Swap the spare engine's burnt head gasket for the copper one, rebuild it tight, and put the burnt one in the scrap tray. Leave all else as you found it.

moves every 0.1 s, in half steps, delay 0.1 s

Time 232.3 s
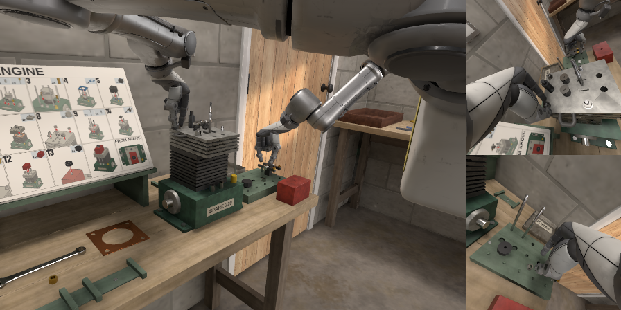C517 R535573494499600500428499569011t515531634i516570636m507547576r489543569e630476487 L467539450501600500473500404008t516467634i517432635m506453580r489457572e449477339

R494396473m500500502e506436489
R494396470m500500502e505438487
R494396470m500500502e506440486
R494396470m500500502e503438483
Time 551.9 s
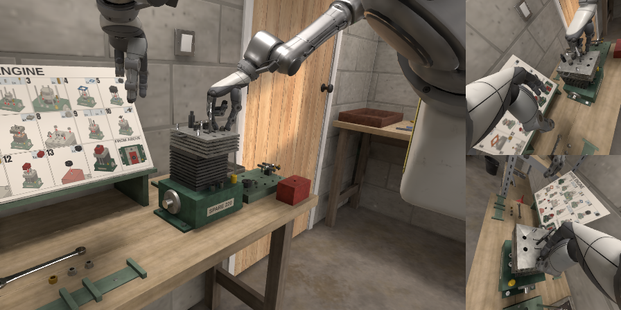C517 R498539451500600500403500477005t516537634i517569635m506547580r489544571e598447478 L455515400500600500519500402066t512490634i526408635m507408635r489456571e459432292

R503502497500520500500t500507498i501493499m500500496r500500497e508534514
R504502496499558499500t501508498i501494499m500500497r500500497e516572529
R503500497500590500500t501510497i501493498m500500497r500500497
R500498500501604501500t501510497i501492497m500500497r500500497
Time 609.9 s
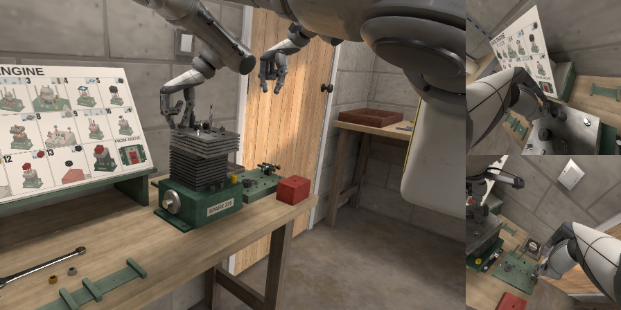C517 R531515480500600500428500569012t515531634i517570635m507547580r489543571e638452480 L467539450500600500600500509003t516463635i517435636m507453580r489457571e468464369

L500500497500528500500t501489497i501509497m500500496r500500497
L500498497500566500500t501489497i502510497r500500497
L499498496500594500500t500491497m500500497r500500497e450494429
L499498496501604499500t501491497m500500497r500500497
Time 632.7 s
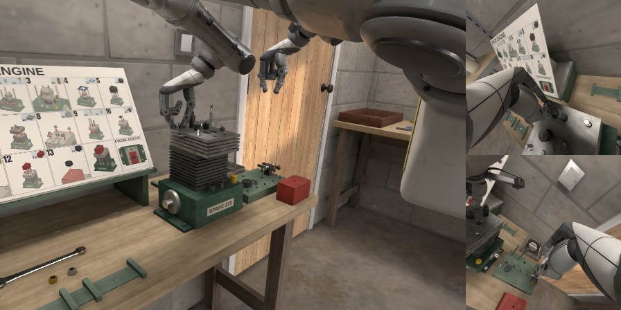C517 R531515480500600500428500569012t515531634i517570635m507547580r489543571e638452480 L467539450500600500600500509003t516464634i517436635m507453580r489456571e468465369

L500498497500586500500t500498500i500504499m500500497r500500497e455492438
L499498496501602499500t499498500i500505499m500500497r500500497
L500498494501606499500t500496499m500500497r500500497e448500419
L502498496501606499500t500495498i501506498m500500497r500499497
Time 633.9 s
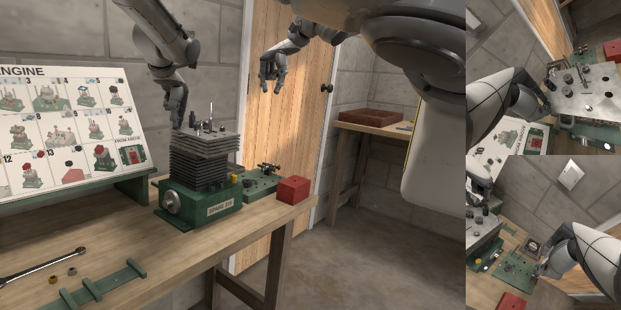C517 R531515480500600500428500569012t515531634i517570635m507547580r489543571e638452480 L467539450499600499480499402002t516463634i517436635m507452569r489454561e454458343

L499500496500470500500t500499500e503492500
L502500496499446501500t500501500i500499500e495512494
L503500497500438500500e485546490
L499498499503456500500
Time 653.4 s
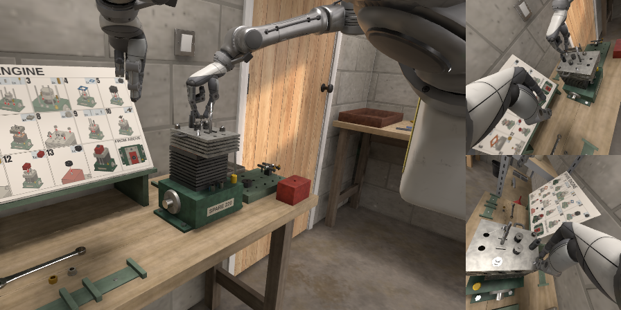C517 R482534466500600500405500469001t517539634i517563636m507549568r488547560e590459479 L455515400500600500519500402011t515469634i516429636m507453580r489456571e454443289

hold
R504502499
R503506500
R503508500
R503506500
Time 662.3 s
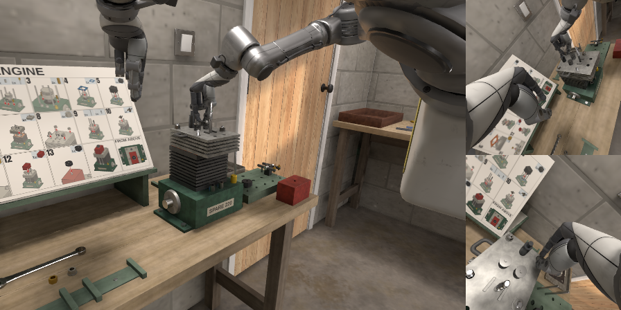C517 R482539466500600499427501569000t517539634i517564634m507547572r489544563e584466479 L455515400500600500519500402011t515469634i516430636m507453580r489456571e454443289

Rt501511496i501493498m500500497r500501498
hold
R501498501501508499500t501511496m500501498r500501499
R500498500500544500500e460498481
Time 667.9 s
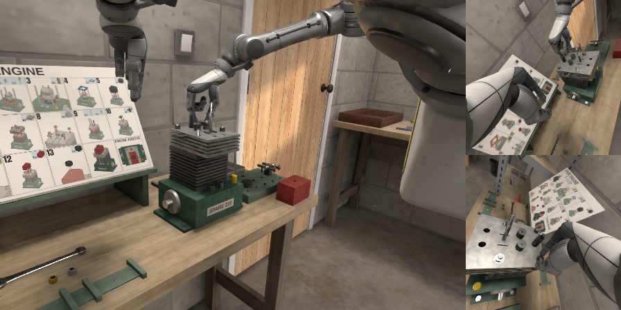C517 R482539466500600500405500470004t516538635i517569636m507547580r489544571e590460480 L455515400500600500519500402011t515469634i516430636m507453580r489456571e454443289

R503498500501526499500t501508497i501491498m500500497r500500498
R503498500501548499500t501512495i502486496m500500496r500500497e503496500
R502500496500562500500t501511496r500500497e512536513
R504498496499578501500t501511496i502489497m500500497r500500497e505554514
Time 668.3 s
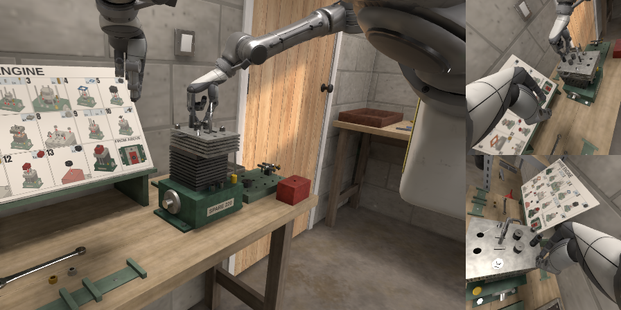C517 R482539466501600500401501487000t517541634i517565635m507547577r489544569e590458479 L455515400500600500519500402011t515469634i516430636m507453580r489456571e454443289

R503498497500592503500t501512496i501490497m500500497r500500497
R501498499501602501500t501511497m500500497r500501497
R500498497501606501500t501511497m500500497r500501497
R499498499503606500500t501512496m500500497r500501497e420506468
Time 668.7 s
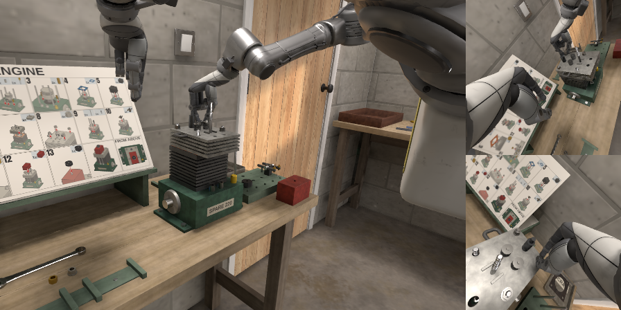C517 R482539466500600499413501549000t517540634i517564635m507547574r489544565e588467481 L455515400500600500519500402011t515469634i516430636m507453580r489456571e454443288

R500498500501606499500
R500498500501606499500t501513496i501492497m500500497r500501497e408504452
R500498500501606499500t501513496e408494444
R501498499503578497500t501506498i501497499m500500499r500501500
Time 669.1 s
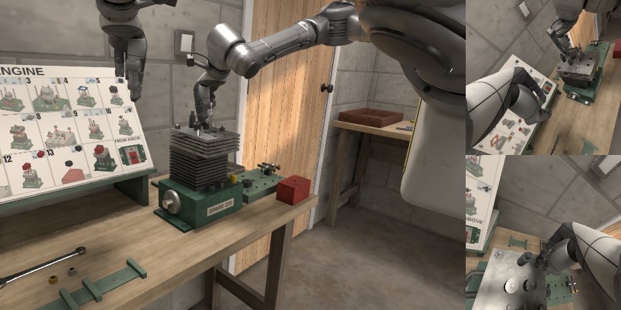C517 R482539466499600499471501596000t517539635i517563635m507547570r489545562e572468474 L455515400500600500519500402011t515469634i516430636m507453580r489456571e454443289

R503498500503532497500t500501500i500500501m500500502r500499502
R503498503501476499500t500499500i500501500
R504498504501430499500t500499500e547492530
R506498500500404500500t500499500
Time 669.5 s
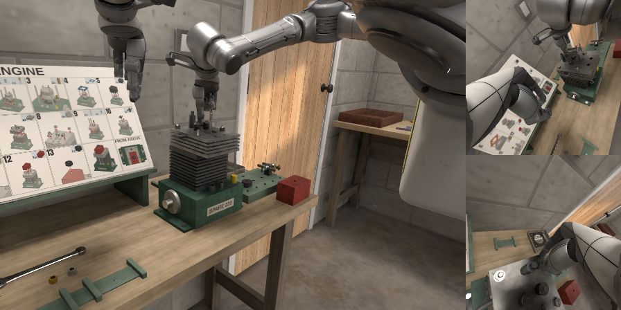C517 R482539466499600500496500600002t516537635i517565636m507547571r489545562e566467469 L454515400501600500519500402011t515469634i516430636m507453580r489456571e454443289

R506498500500396500500t500499500i500502500
R506500500500394500500t499497499i499504500e584504542
R504500502499392501500
R503498500499394501500i500501500m500500501r500500501e564496524
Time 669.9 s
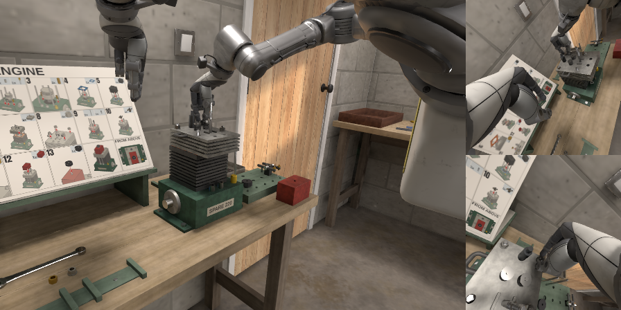C517 R482539466501600501431500573006t516535635i517567635m507547571r489545563e581465478 L455515400500600500519500402011t515469634i516430636m507453580r489456571e454443289

R504498502497398503500t500498500m500499503r500499504
R504498502497406503500t500499500m500499505r500499505e517464498
R504498502497418503500m499500505r500499505
R503498500499426501500t500501500i500499500m499501506r500500505
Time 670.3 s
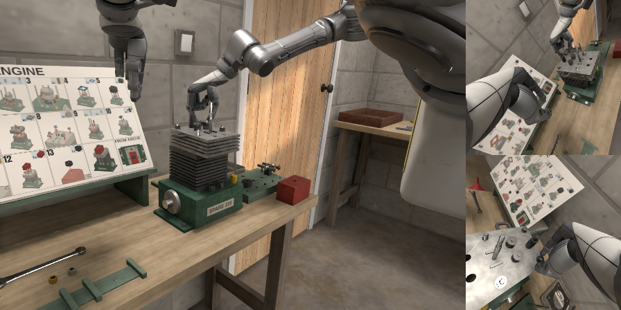C517 R482539466501600501400501508009t516533634i516569635m507546575r489544566e591461480 L455515400500600500519500402011t515469634i516430636m507453580r489456571e454443289

R500498497499446501500t501506499i501494499m500501503r500500502e489526503
R502496496499472501500t501509498i501492498m500500498r500501498
Rt500498500i500501500m500500501r500500501
Rt499495501
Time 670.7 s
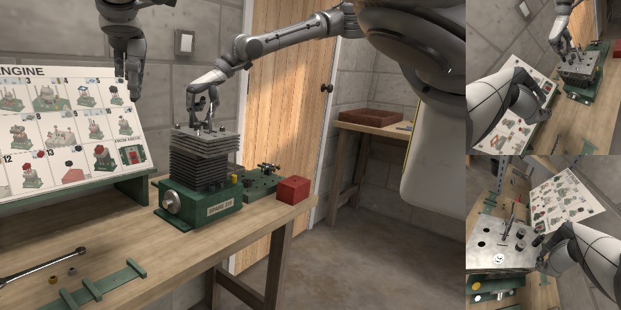C517 R482539466500600500405500469002t516537633i517565634m507547578r489544569e590462480 L455515400500600500519500402011t515469634i516430636m507453580r489456571e454443289

Rt499495501i499504501
Ri499501501
Rt500502500
R503500500500504500500t501505500i500496500
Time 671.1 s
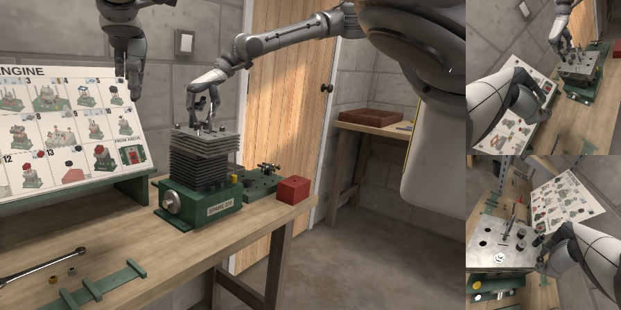C517 R482539466500600500405500468009t516532634i516569636m507547580r489543571e590462480 L455515400500600500519500402011t515469634i516430636m507453580r489456571e454443288

R503500500500506500500t501505500i501494500
R501498499500502500500t501505500i501494500
R503498497500496500500t500504500i500499499
R504498499500500500500t500501500i500496499
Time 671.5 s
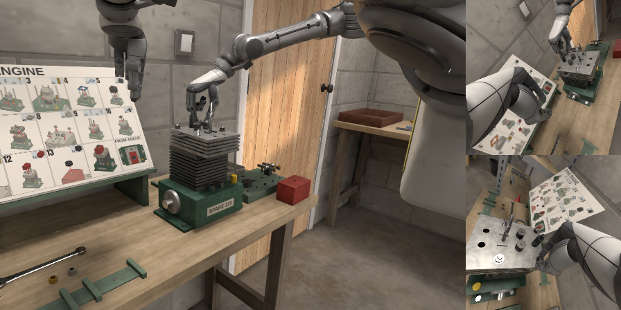C517 R482539466500600500405500470002t516537635i517565636m507547580r489543571e590461480 L455515400500600500519500402011t515469634i516430636m507453580r489456571e454443289

R503498500500510500500t500505498i501492498m500500499r500500499
R503498500500534500500t501509497i502487497m500500496r500500497
R503500500500556500500t501511496i502486495e501492499
R504500499500568500500t501510497m500500497r500500497
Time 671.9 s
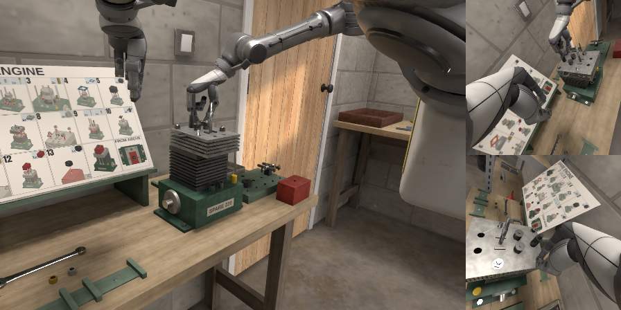C517 R482539466501600500401501486000t517539634i517562636m507547578r489544569e590459479 L455515400500600500519500402011t515469634i516430636m507453580r489456571e454443289

R504500499501584501500t500510497m500500497r500500497
R504498499501598501500t500509497i502489497m500500497r500500497
R501498499501606501500t500508498m500500497r500501497
R501498499501606501500t500508497m500500497r500501497e431508474
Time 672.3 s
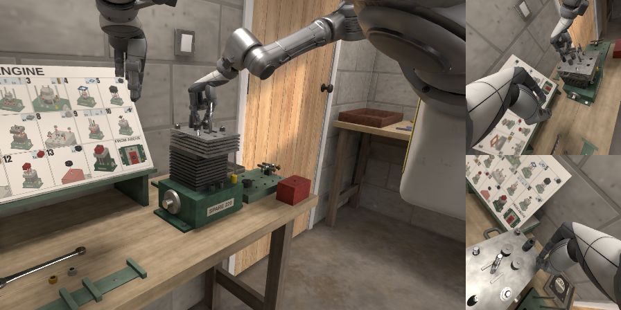C517 R482539466500600499412501547000t517541633i517561635m507547574r489544565e589463480 L455515400500600500519500402011t515469634i516430636m507453580r489456571e454443288

R501498499503606500500t500509497m500500497r500501497
R501498499501606499500t500510497m500500497r500501497e411500455
R501498499501606499500t500511497m500500497
R501498499501598499500t501508498i501494498m500500499
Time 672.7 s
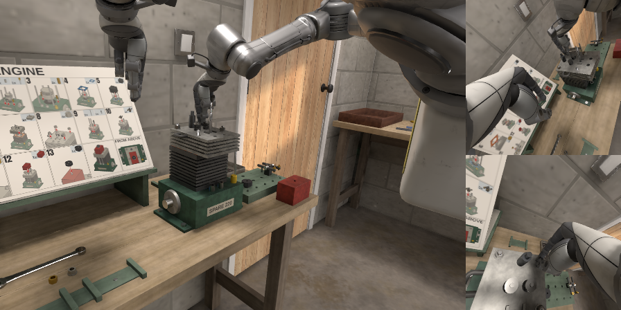C517 R482539466499600499469501595000t517540634i518559635m507548570r489545561e574464474 L455515400500600500519500402011t515469634i516430636m507453580r489456571e454443289

R503498497503558497500t500503499i500499499m500500501r500500501
R501498499503510497500t500500499i500501500m500500502r500499502e482498487
R503498500501458499500i500501500
R504498502500418500500t500499500i500501500m500500501
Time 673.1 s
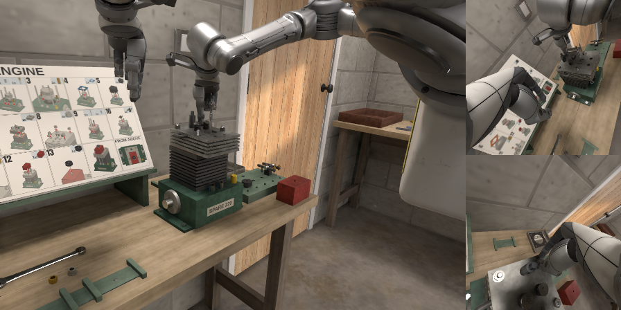C517 R482539466500600500498500600000t517539634i518561635m507548571r489545563e564465468 L455515400500600500519500402011t515469634i516430636m507453580r489456571e454443289

R506498500500398500500t500499500i500501500e581498547
R506500500500394500500t500497500i500503500
R504498499499394501500t499495500i499506500m500500502r500500502e580502538
R503498500499394501500t499495500i498506499m500501504r500499505
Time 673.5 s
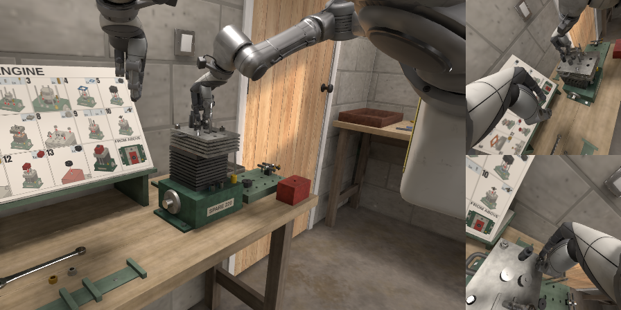C517 R482539466501600501432500574005t516535634i518565636m507548572r489544563e578463476 L455515400500600500519500402011t515469634i516430636m507453580r489456571e454443289

R504498502499396501500t500497500i499503499m500500506r500499506
R504498502499400501500t500501500m500499505r500499505e534476507
R504498502497412503500t500501500i500499500m500499504
R501498501497426503500r500500502
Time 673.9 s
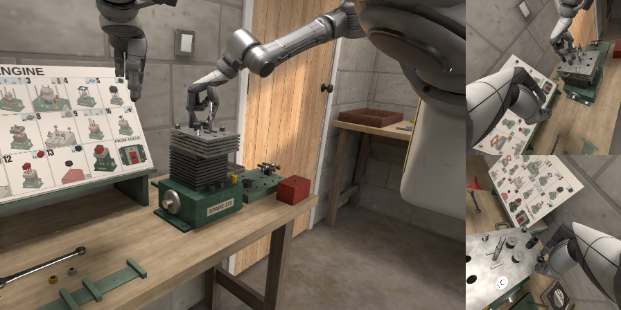C517 R482539466501600501400501509009t516533634i516570635m507547578r489543570e590461480 L455514400500600500519500402011t515469634i516430636m507453580r489456571e454443288

R501498501499434501500i500501500m500500502e489514500
R501496499499456501500t500503500i500498500
R503498497499484501500t500504500i500497500
hold
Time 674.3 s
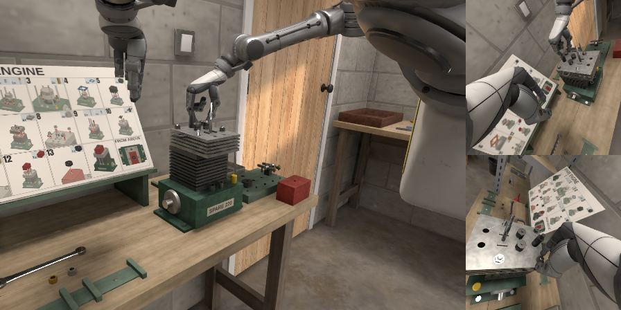C517 R482539466500600500404500471007t516534634i516568635m507547580r489543571e590460480 L455515400500600500519500402011t515469634i516430636m507453580r489456571e454443289

R503496497500498500500t500504500i500497500
Ri500496500
R503500500500504500500t501504500i500501500
R501500501500526500500t500503499i500497499m500500499
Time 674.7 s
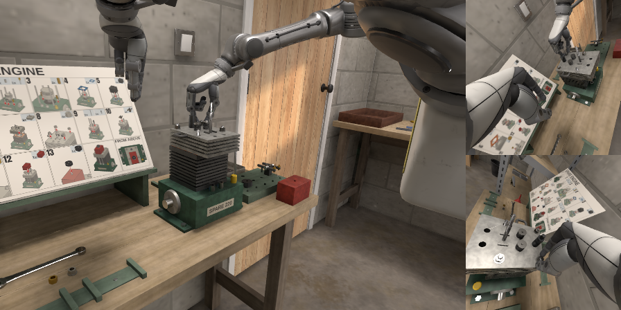C517 R482539466500600500405500470003t516537634i517566636m507547580r489543571e590461480 L455515400500600500519500402011t515469634i516430636m507453580r489456571e454443288

R503500500501550499500t500507498i501493498m500500497r500501498e503496500
R504500496500566500500t501510497i502488497m500500496r500500497e512538513
R504500496499580501500t501510497m500500496r500500497e505558514
R501498499500594503500t501510497m500500497r500500497
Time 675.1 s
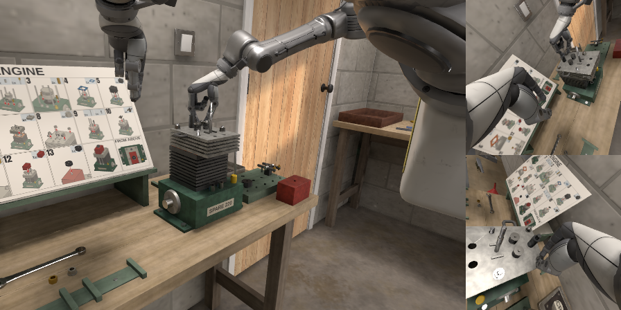C517 R482539466501600500400501507000t517540634i517564635m507547577r489544569e591461480 L455515400500600500519500402011t515469634i516430636m507453580r489456571e454443289

R501498499501604501500t500508497m500500497r500500497
R500498497501606501500t500508497i501492497m500500497r500501497
R500498497503606500500t500509497m500500497r500501497e420504468
R501498499501606499500t500510497m500500497r500501497
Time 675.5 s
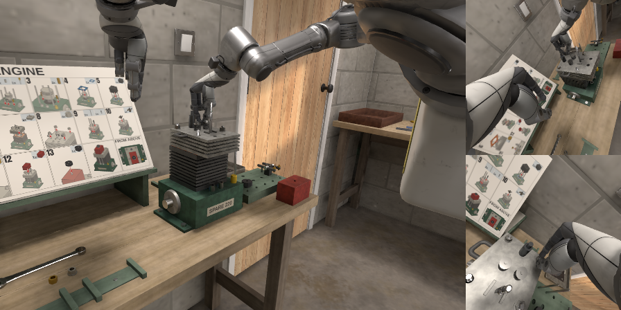C517 R482539466499600499439500579000t517540634i517562635m507547573r489545564e581468478 L455515400500600500519500402011t515469634i516430636m507453580r489456571e454443289

R500498500501606499500e407502451
R500498500503604497500t501510497i501492498m500500498r500501498e407494442
R501498499503572497500t500504499i500498500m500500499r500500499
R503498500503526497500t500499500i500503501m500500501r500500501
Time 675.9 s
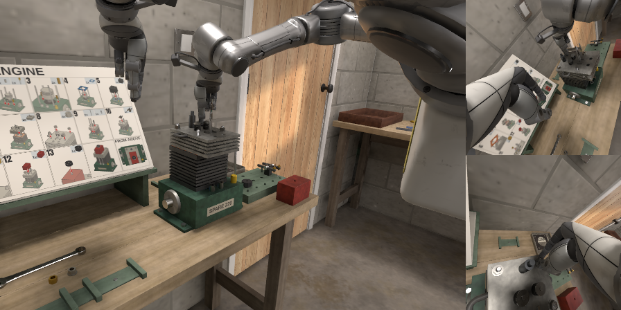C517 R482539466499600499498501600000t517541634i518560634m507547570r489545562e568468471 L455515400500600500519500402011t515469634i516430636m507453580r489456571e454443289

R504498502501472499500
R504498502500428500500t500499500i500502500e553492533
R506498500500402500500t500499500
R506498500500394500500t499498500i499503500
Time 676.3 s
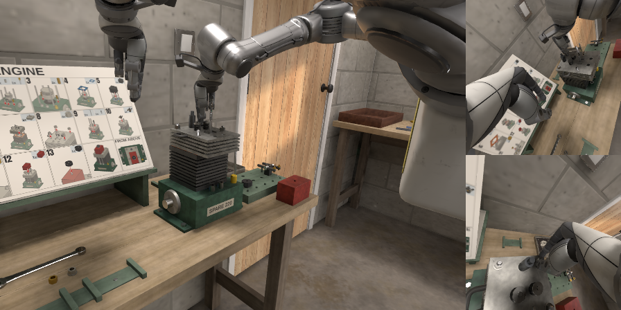C517 R482539466500600500470500596000t517539634i517563635m507547571r489545563e570466472 L455515400500600500519500402011t515469634i516430636m507453580r489456571e454443289

R506498500500394500500t499497500i499503500e581502539
R503498500499394501500t500497500m500500501r500499501
R503498500497396503500t500497500m500500502r500499502e564498524
R504498502497398503500m500500504r500499504
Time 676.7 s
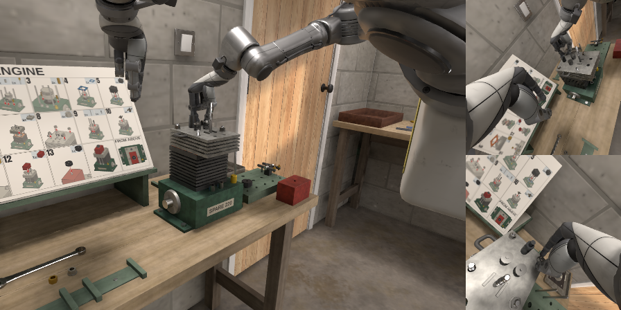C517 R482539465501600501412501548005t516536634i517566635m507547572r489545564e585466479 L455515400500600500519500402011t515469634i516430636m507453580r489456571e454443288

R504498502499406501500m499500505r500499504e513462496
R503498500499418501500t500499500i500499500
R501498499499428501500i500499500m500500505r500500504
R502498496497450503500t500503500
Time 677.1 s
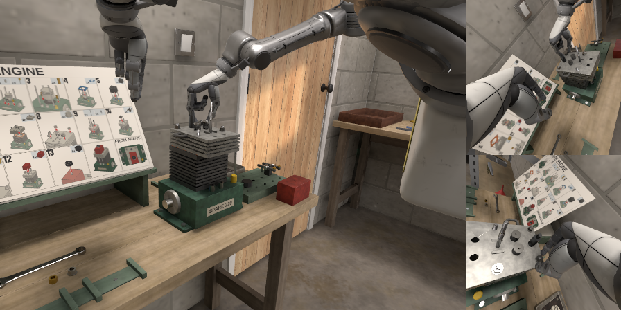C517 R482539466501600501401501485008t516534634i516570636m507547577r489543568e590459480 L455515400500600500519500402011t515469634i516430636m507453580r489456571e454443289

R503498497499482501500m500500502
R503498500500498500500t501504501
R503498500500496500500t500503501
R501498499500498500500t501504500
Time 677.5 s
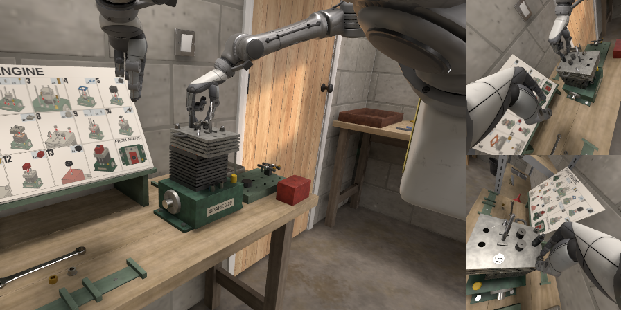C517 R482539466500600500404500471004t516537635i516569636m507547580r489544571e590461480 L455515400500600500519500402011t515469634i516430636m507453580r489456571e454443289

R501498499500504500500t500502499i500497499
R501500499500524500500t501506497i501493498m500500499r500500499
R504500499500548500500t501508497i501492498m500500496r500500497e503494500
R504498496500564500500t501509497i501493498
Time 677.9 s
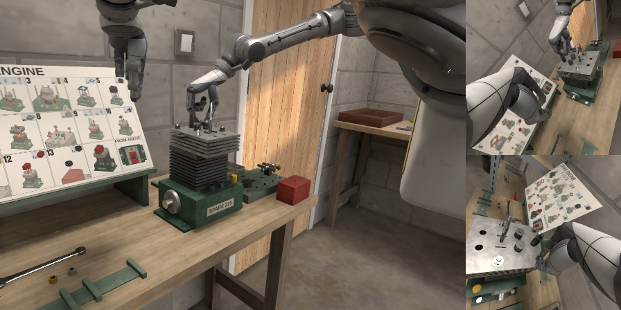C517 R482539466501600500402501481001t517539634i517566635m507547579r489544570e590460480 L455515400500600500519500402011t515469634i516430636m507453580r489456571e454443289

R503498497501578501500t501510497i501492498m500500497r500500497
R500498497501594501500t500509497i501492497m500500497r500500497
R500498497500604503500t500509497m500500497r500500497
R500498497501606501500t500510497m500500497r500501497e440514480
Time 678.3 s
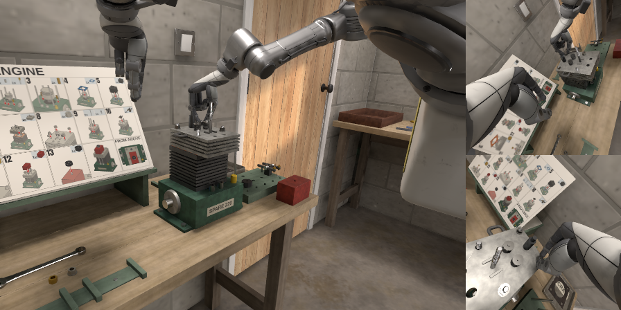C517 R482539466501600499409501540000t517540634i517564634m507547575r489544566e590462480 L455515400500600500519500402011t515469634i516430636m507453580r489456571e454443289

R499498499501606501500t501511497i501492498m500500497r500501497
R499498499503606500500t501510497m500500497r500501497e413498458
R500498500501606499500t501509497i501496499m500500497r500501497
R500498500503606497500t501510497i501496499m500500497
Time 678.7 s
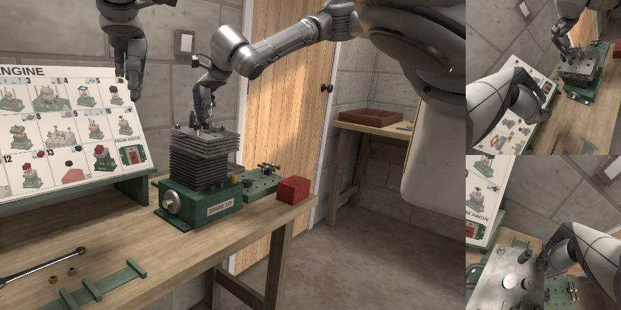C517 R482539466499600499462501593000t517541634i518561634m507547571r489545562e576464475 L455515400500600500519500402011t515469634i516430636m507453580r489456571e454443289

R501496499503578497500t501510497m500501498r500501499
R503496500503538497500t501510497m500501498r500501499
Rt500510497i500495498m500501499
Rt501510497
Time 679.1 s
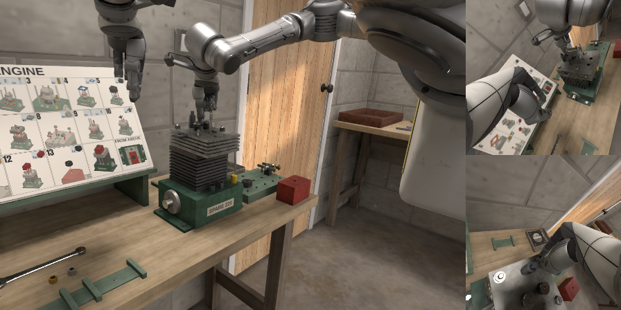C517 R482539465500600500506500600000t517542634i518561634m507548568r489546560e564466468 L454515400500600500519500402011t515469634i516430636m507453580r489456571e454443289

Rt501510497
R503498503500498500500t501505498i501497499
R503498503500494500500t500501500i500499500
R503498503500468500500t500500499i501500500m500500501r500500501e521492513
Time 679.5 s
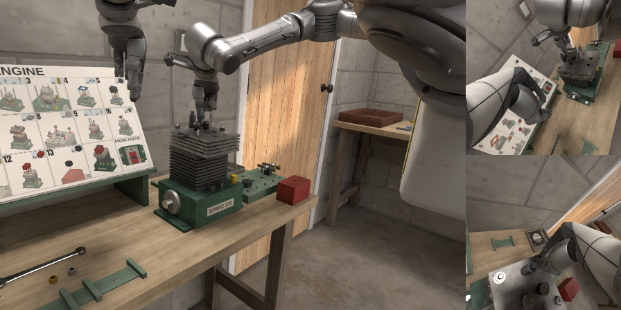C517 R482539465500600500505500600000t517541634i518562634m507549568r489546560e563466467 L455515400500600500519500402011t515469634i516430636m507453580r489456571e454443289

R503498503500428500500t500499500i500502500
R504498502500402500500t500498500i500503500
R507498502500396503500t499498500i499503500e585498546
R506498500499394501500t500497500r500499500
